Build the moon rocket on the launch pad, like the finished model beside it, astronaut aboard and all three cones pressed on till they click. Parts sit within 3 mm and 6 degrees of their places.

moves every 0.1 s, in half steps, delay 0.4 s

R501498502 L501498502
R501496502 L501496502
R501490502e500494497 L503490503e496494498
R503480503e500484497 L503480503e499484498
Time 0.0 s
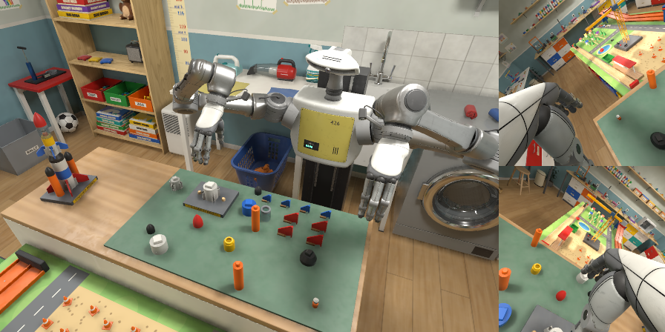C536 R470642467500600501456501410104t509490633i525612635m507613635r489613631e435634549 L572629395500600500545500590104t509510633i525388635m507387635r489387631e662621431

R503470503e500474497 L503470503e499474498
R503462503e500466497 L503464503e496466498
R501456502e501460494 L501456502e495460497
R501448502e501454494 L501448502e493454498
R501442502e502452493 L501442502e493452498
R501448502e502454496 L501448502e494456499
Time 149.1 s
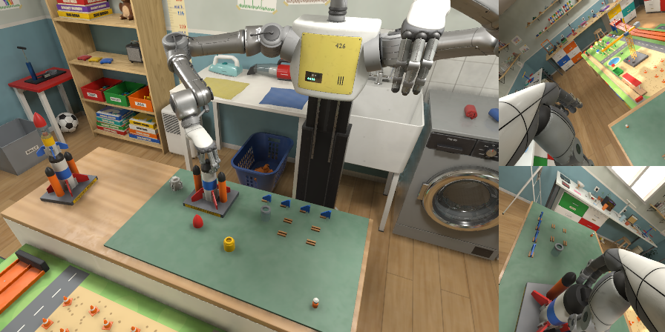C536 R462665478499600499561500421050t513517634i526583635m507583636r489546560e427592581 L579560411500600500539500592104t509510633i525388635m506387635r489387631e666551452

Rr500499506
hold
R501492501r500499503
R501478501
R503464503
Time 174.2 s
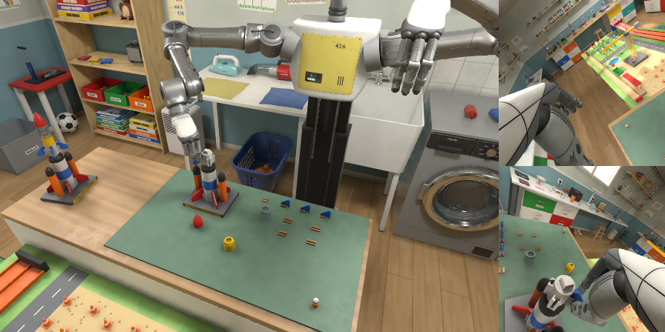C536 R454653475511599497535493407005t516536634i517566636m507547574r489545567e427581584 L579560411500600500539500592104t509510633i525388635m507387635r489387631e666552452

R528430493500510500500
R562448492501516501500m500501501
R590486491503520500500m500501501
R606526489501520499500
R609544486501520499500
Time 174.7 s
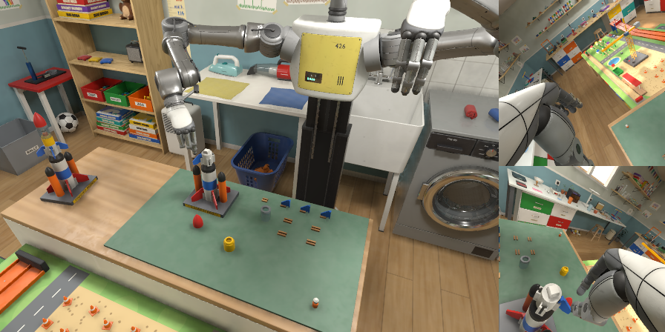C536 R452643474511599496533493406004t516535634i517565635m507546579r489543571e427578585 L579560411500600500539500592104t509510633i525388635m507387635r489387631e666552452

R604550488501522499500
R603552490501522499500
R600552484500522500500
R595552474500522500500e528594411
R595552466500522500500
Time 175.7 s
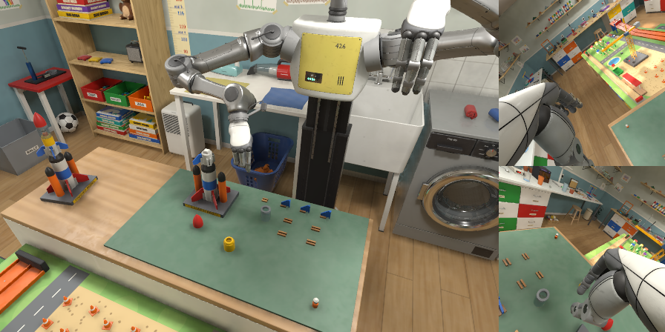C536 R500658464510599496497496400006t516534634i517566635m507547580r489543571e432607558 L579560411500600500539500592104t509510633i525388635m506387635r489387631e666552452

R602552511501520501500
R599554502501520501500
R595560493503520500500e597564449
R587566491503522500500e595556457
R569564493501516501500
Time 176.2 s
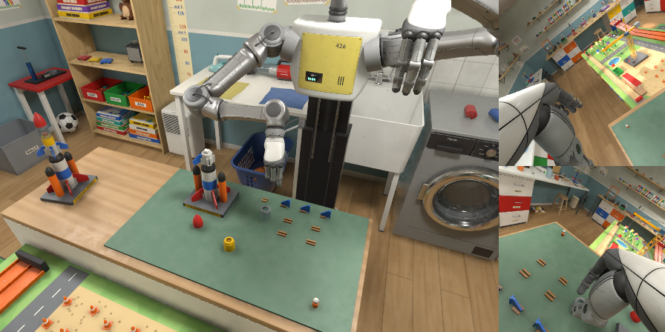C536 R527672463509600496477498403006t516534634i517566635m507547580r489543571e450630537 L579560411500600500539500592104t509510633i525388635m507387635r489387631e666551452

R542556499500508500500
R518538501
R504518504499502499500
hold
R499498501
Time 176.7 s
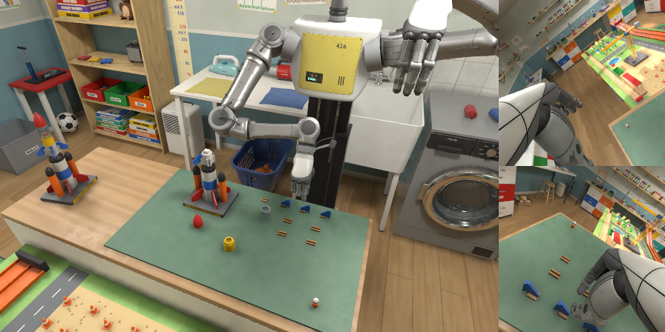C536 R549688461507600497462500408006t516534634i517566635m507547580r489543571e474647526 L579560411500600500539500592104t509510633i525388635m507387635r489387631e666551452

hold
hold
hold
R496498504
hold
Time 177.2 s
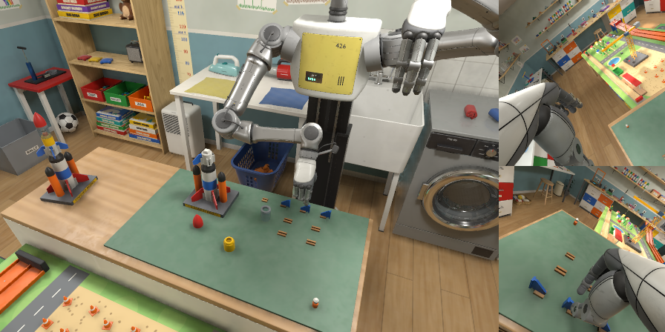C536 R550692461508600496461500408006t516534634i517566635m507547580r489543571e477650527 L579560411500600500539500592104t509510633i525388635m507387635r489387631e666551452

hold
R499498501
hold
R499500501
R499512504
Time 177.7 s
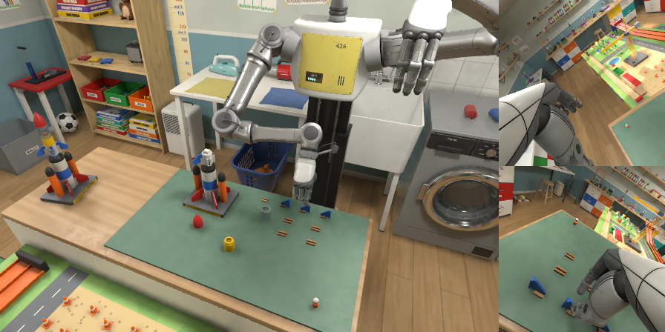C536 R550691461508600496461500408006t516534634i517566635m507547580r489543571e477650527 L579560411500600500539500592104t509510633i525388635m506387635r489387631e666551452

R499524504
R499528504500498500500
R499526501t500501500e497502503
R497522503t501504501i500497501e499500501
R500514503
R500506503t501505500i500496500
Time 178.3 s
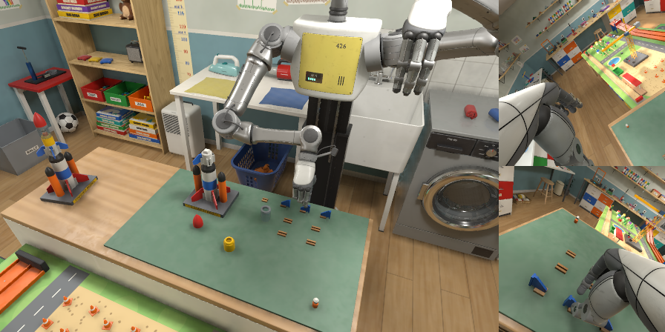C536 R550695461508600496461500408006t516534634i517566635m507547580r489543571e477651528 L579560411500600500539500592104t509510633i525388635m506387635r489387631e666551452

Rt501506500i500494500
Rt501506500i501494500
Rt501505500i501494500
Rt500502499i500496499
Rt501506497i501492497m500500499r500500498
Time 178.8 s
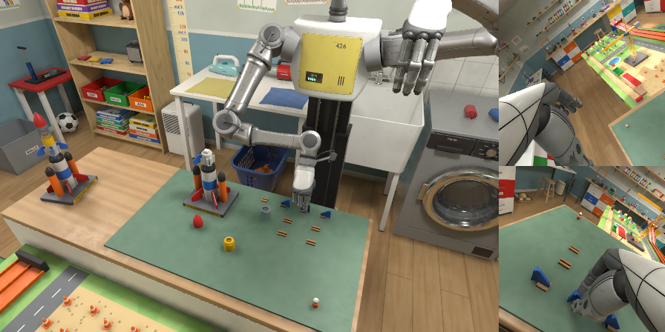C536 R550699461508600497462500408000t517539635i517563636m507547580r489543571e477651529 L579560411500600500539500592104t509510633i525388635m507387635r489387631e666551452

Rt501511495i502489495m500500496r500500497
Rt502515495r500500497
Rt502514496m500500497r500500497
Rt501512496i502490496m500500497r500500497
R497496503t501509497i502488496m500500497r500500497
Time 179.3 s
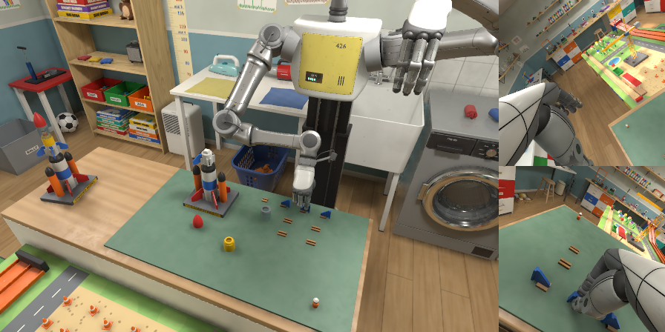C536 R550699461508600497462500408000t517540635i518556636m507547579r489543570e477652529 L579560411500600500539500592104t509510633i525388635m507387635r489387631e666551452

R499486501
R496470502500498500500t501509497i502487495m500500497r500501497
R483452503500484500500
R466440504500466500500t501510496m500500497r500501497e432444499
R449440505500450500500t501510497m500500497e406422510
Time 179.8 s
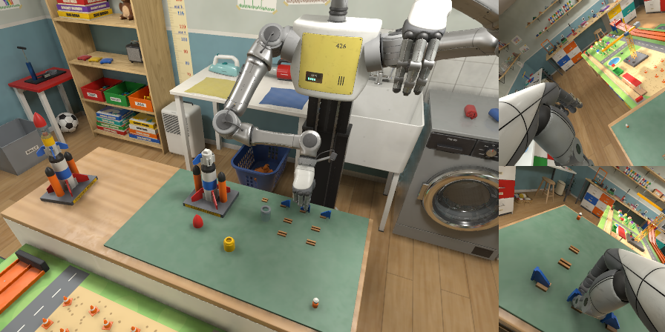C536 R550699461508600497462500408000t517544634i518559636m507547574r489543565e477651529 L579560411500600500539500592104t509510633i525388635m507387635r489387631e666551452

R435442505500442500500e393406523
R428448507501440499500t501510497i502489496m500501498r500501499e394400535
R427450505501438499500t501511496e401392539
R427454505501436499500e412384538
R427456505501436499500t501510497r500501499e425374534
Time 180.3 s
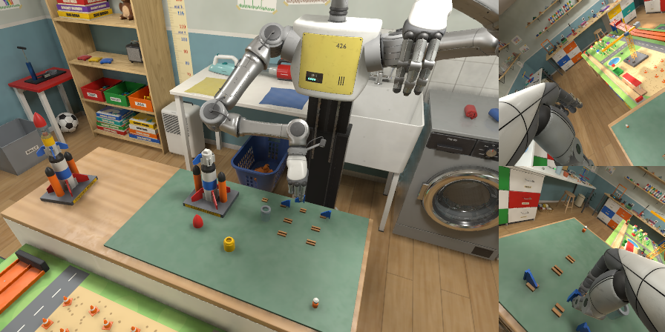C536 R542687461508600499487500401000t517543634i518558635m507547569r489545562e465642529 L579560411500600500539500592104t509510633i525388635m507387635r489387631e666551452

R425456507501438499500e440364526
R425456504500438497500
R428456504500442497500
R432458502501446499500
R432460502500448500500e500400494 Le493502496
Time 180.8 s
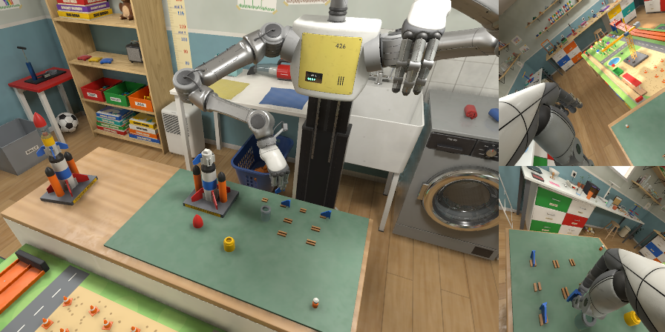C536 R524675463507600504541501409000t517543634i518559636m507548568r489546560e442614538 L579560411500600500539500592104t509510633i525388635m507387635r489387631e666551452

R431458501500446500500e499460504
R432458505501442499500e499496504
R432456508503438500500e503508494
R431454507503436500500e508508483
R428454507501436499500e510506474
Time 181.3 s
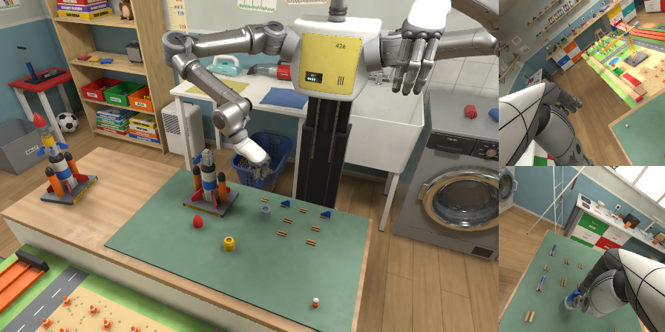C536 R505665463505600506579500439000t517543634i518559636m507548568r489546560e436582540 L579560411500600500539500592104t509510633i525388635m506387635r489387631e666551452

R428456507501438499500
R428458507501438501500
R427460508501438501500
R425462512503438500500
R433470519503450500500
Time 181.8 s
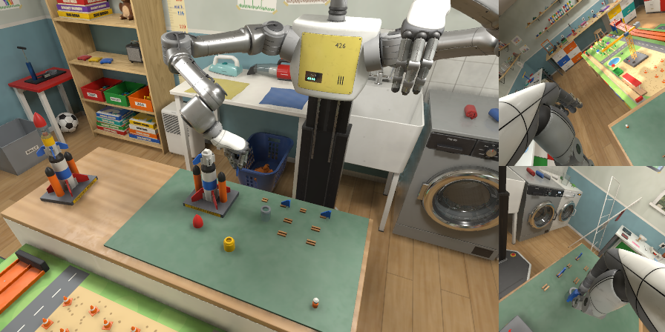C536 R487654464502600508599499488000t517543634i518559636m507548568r489546560e436581541 L579560411500600500539500592104t509510633i525388635m507387635r489387631e666551452

R447482524503472503500e505494489
R467492521e500494500
R485496513501498501500e501498496
hold
hold
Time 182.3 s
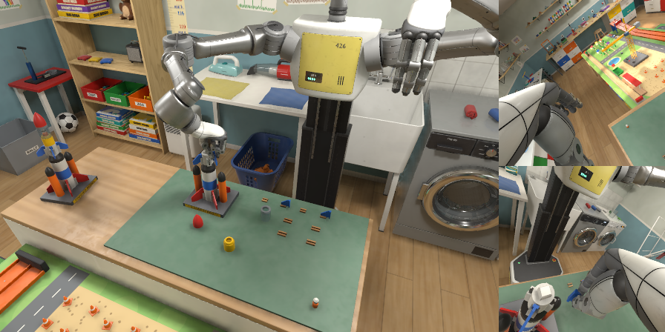C536 R469646467499600508593498536000t517543634i518559636m507548568r489546560e438581535 L579560411500600500539500592104t509510633i525388635m507387635r489387631e666551452

hold
hold
hold
R503498503
hold
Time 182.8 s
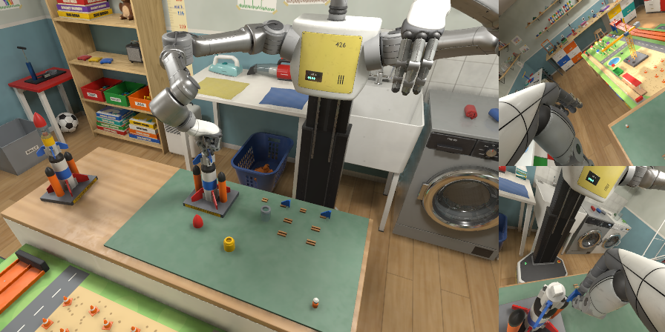C536 R466645469498600508593499538000t517543634i518559636m507548568r489546560e438580536 L579560411500600500539500592104t509510633i525388635m506387635r489387631e667551452

R503498503
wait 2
R495502509498504496500
R492504514498508490500
R493508513
R496508507
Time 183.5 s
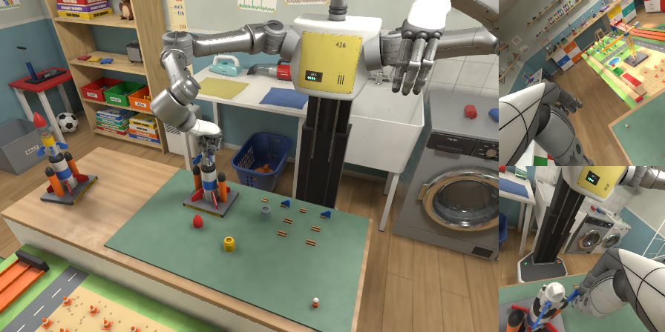C536 R466645469498600508593499538000t517543634i518559636m507548568r489546560e438580536 L579560411500600500539500592104t509510633i525388635m507387635r489387631e667551452

R501508501
R503508500
R503508503
R500508503
R500512503
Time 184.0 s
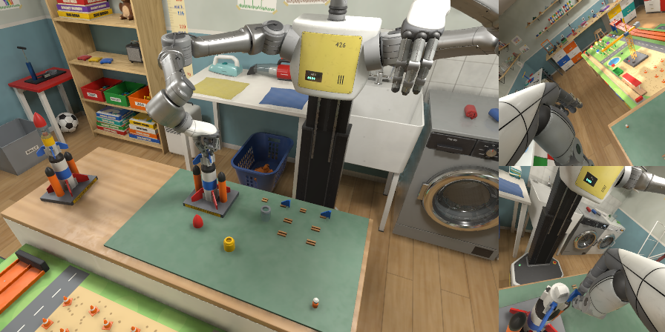C536 R465647471503600508594495534000t517543634i518559636m507548568r489546560e436581539 L579560411500600500539500592104t509510633i525388635m507387635r489387631e667551452

R500518503
R500520503
R501516501499502501500
R501508501
hold
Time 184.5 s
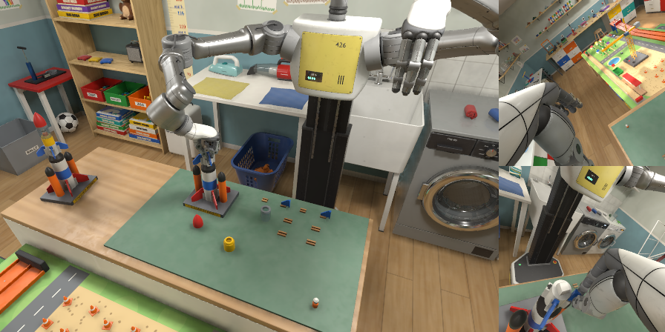C536 R465650470503600508594495534000t517543634i518559636m507548568r489546560e437583538 L579560411500600500539500592104t509510633i525388635m507387635r489387631e667551452

R500500503
Rt503510496
Rt502508497i501491497
Rt500503499i500497499
Rt500500501i500501500
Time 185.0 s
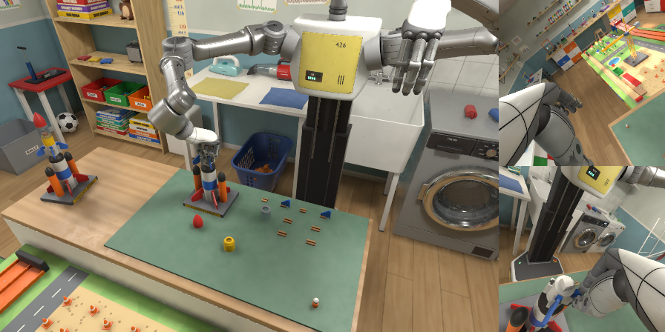C536 R465653470502600507594496534000t517543634i518559636m507548568r489546560e437584538 L579560411500600500539500592104t509510633i525388635m506387635r489387631e667551452

Rt500499500
Ri500501500
Rt500499500
Rt500497500i500503500
Rt499494500i499506500m500500502r500499503
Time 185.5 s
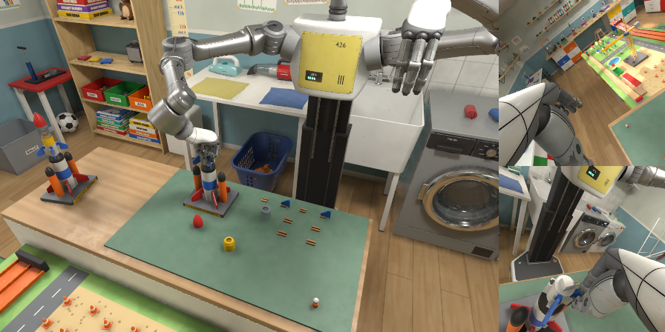C536 R465653470502600507594496534000t517542635i518560636m507548568r489546560e437584538 L579560411500600500539500592104t509510633i525388635m507387635r489387631e667551452

Rm500500505r500498506
Ri499502500m500499504r500498508
R501496501t500499500m499499507r500498507
R503486497m499500505
R505474494m500501504r500500503
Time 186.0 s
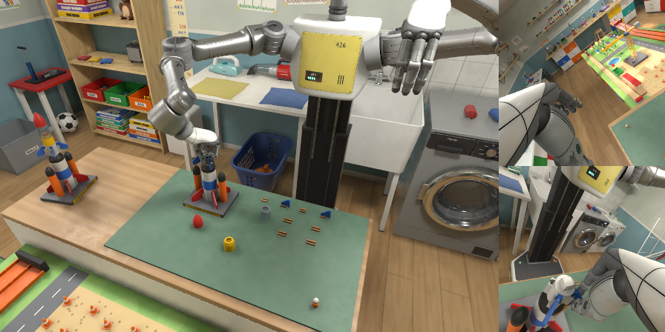C536 R465653470502600507594496534002t516538634i517564636m507548569r489546562e437585538 L579560411500600500539500592104t509510633i525388635m507387635r489387631e667551452

R508460488m500500502e509482478
R514454485501498499500t500499500i500501500m500499503e515478475
R536466490500490497500m500500502
R564490499497482494500m500500502
R581518504494476495500
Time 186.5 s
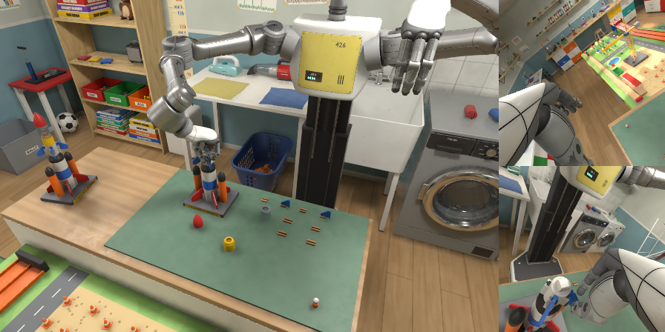C536 R465650469502600507594496534005t516536634i517565636m507548577r489543571e437584538 L579560411500600500539500592104t509510633i525388635m506387635r489387631e667551452

R585538506493474493500
R585550506493472493500e521536465
R581554504494470492500e527536459
R579554506493470493500e527536462
R581556507493472493500e529542464
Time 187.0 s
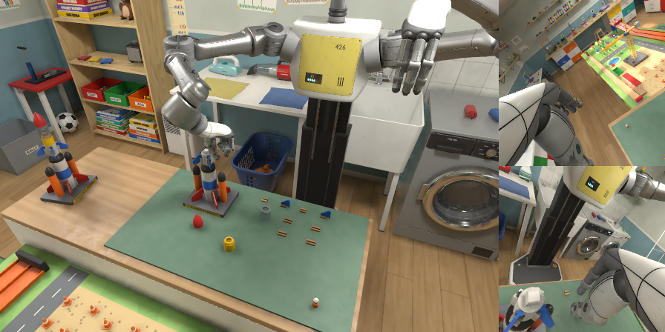C536 R478647467504600505589494546006t516535634i517566636m507547580r489544571e439582533 L579560411500600500539500592104t509510633i525388635m507387635r489387631e666552452

R579552506491472495500
R579554506491472495500
R581552504490472493500
R581554504490472493500
R579556506489472495500e544540462
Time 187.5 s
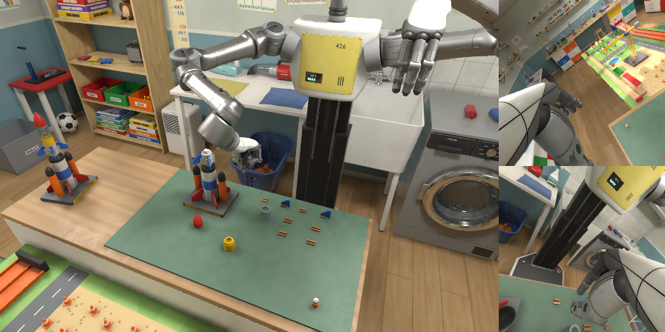C536 R499662468510600501573492568006t516535634i517566636m507547580r489544571e445591525 L579560411500600500539500592104t509510633i525388635m506387635r489387631e666552452

R577558506489472495500
R571562506490472496500
R562566506490474496500
R543560504491482497500
R524548503
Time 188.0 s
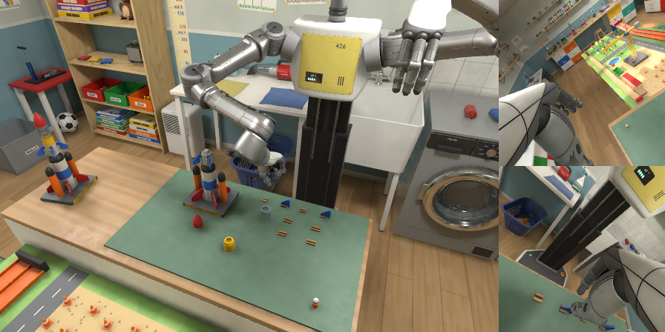C536 R520676468515599496553495584006t516535634i517566636m507547580r489544571e455602516 L579560411500600500539500592104t509510633i525388635m507387635r489387631e666552452

R510528504
hold
hold
hold
hold
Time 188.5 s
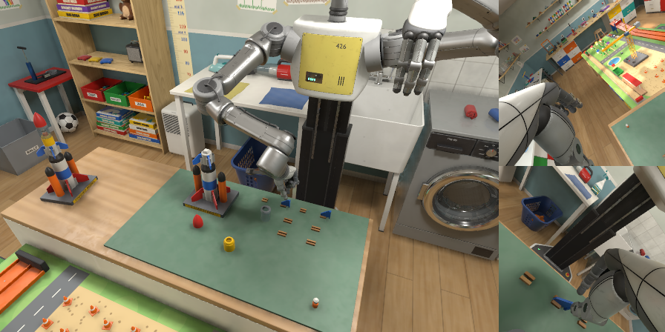C536 R532691469518598493539499592006t516535634i517566636m507547580r489544571e465613510 L579560411500600500539500592104t509510633i525388635m507387635r489387631e666552452

hold
R497500503
hold
R497498503
hold
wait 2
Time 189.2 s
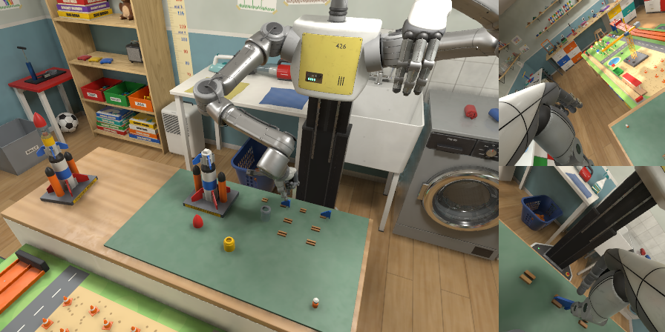C536 R532692469518598493539500592006t516535634i517566636m507547580r489544571e465614510 L579560411500600500539500592104t509510633i525388635m507387635r489387631e666552452

R500512503e507502496
R500524503500498500500
R500530503
R500526503t500502500i500497500
R500522503t501505500i501494500
R500514503t501505500i501494500
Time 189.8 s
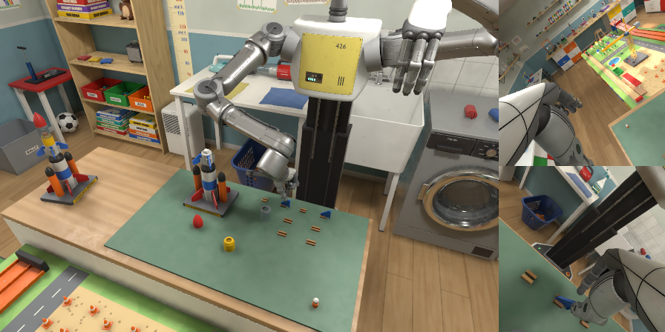C536 R532693469518598493539500592006t516535634i517566636m507547580r489544571e465614510 L579560411500600500539500592104t509510633i525388635m507387635r489387631e666552452

R499506504t501505500i501493500
Rt501505500i501494499
Rt501504500i500495499
Rt500502499i500496499
Rt501507497i501492497m500500498r500500499
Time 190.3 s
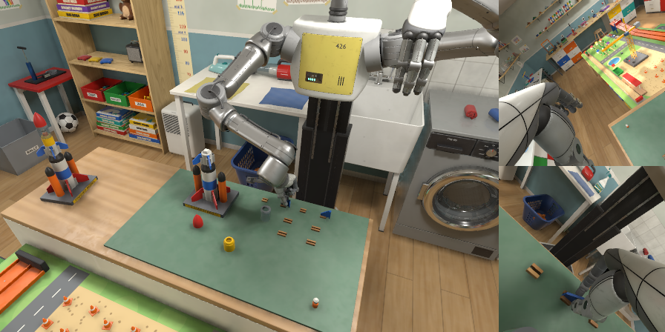C536 R532699469518598493539499592000t517539634i518561636m507547580r489544571e467617510 L579560411500600500539500592104t509510633i525388635m507387635r489387631e666552452

Rt501511496i502487496m500500496r500500497
Rt501512496
Rt501512496i502487495m500500497r500500497
Rt501512496i502488496m500500497r500500497
Rt501512496m500500497r500500497
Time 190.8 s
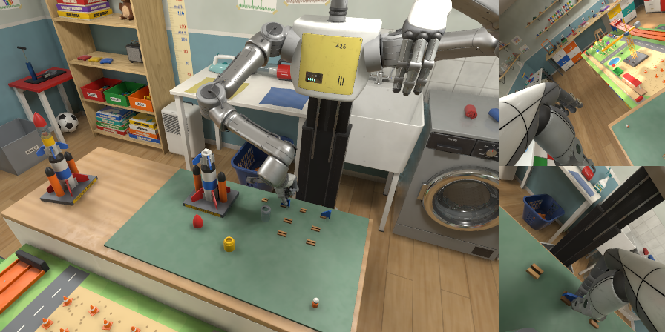C536 R532699469518598493539499592000t517541634i518557636m507547579r489544571e467617510 L579560411500600500539500592104t509510633i525388635m506387635r489387631e666552452

R499498501t501513496i502490496m500500497r500500497
R499486501t501513496m500500497r500501497
R497470503t501513496m500500497r500501497
R483448506497506500500t501513496i501491497m500500497r500501497
R466432512499512499500e455458521
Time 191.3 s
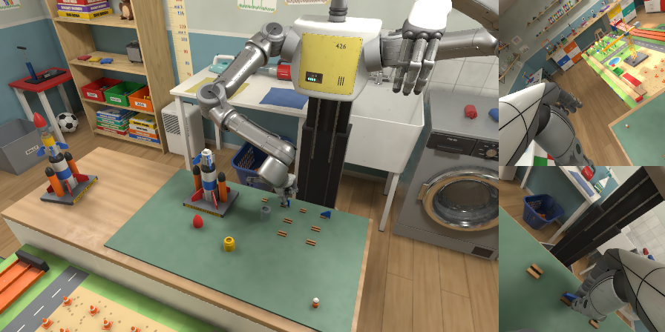C536 R532699469518598493539499592000t517540634i518555636m507547574r489544566e467617510 L579560411500600500539500592104t509510633i525388635m507387635r489387631e666552452

R445424520500520500500t501514495i501492497m500501498r500501498e439450536
R429424526501524499500e432450549
R419428528501526499500e430452560
R416430528501526499500e436450563
R415434530501526501500
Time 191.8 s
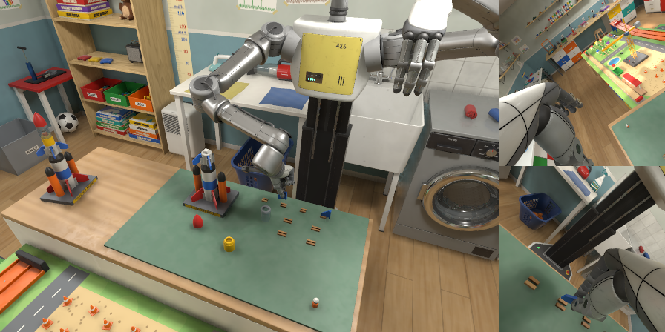C536 R528688470517598491544500590000t517540635i518555635m507547569r489545561e461612513 L579560411500600500539500592104t509510633i525388635m507387635r489387631e666552452

R416434528501526501500
R416434528503524500500
R416434528501524499500
R416434528501526499500e466450569
R418436530501526501500
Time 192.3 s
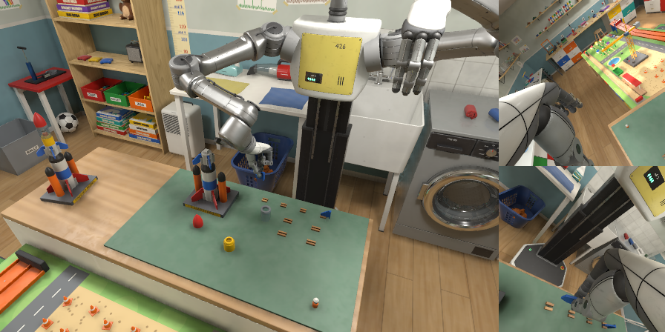C536 R507670476514598487564501577000t517539635i518554635m507548568r489546560e443598529 L579560411500600500539500592104t509510633i525388635m507387635r489387631e666552452

R416432528501526501500
R416434528500524500500
R415434527501524499500
R415442527503526500500e489462561
R416464520501526501500e493474546
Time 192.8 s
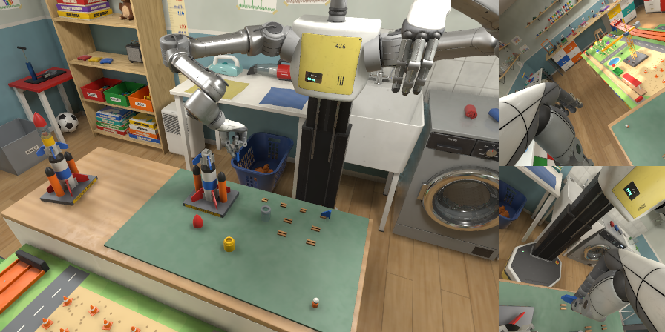C536 R485653483512598485580500561000t517539635i518554635m507548568r489546560e432585549 L579560411500600500539500592104t509510633i525388635m507387635r489387631e666552452

R421492511501522501500e497488530
R452520502500514500500
R481532494
R500524494t502515495i501493497r499501500
hold
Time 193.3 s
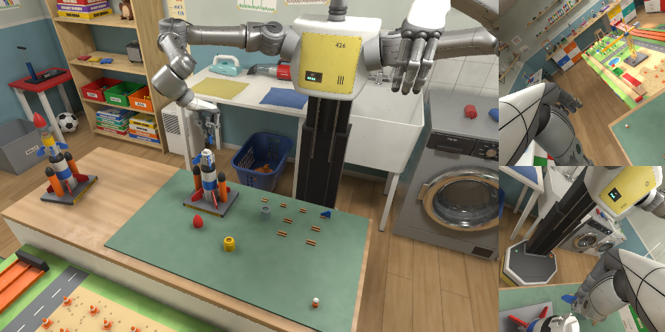C536 R463640489508598483591500541000t517539635i518554635m507548568r489546560e428575567 L579560411500600500539500592104t509510633i525388635m507387635r489387631e666551452

hold
hold
hold
hold
hold
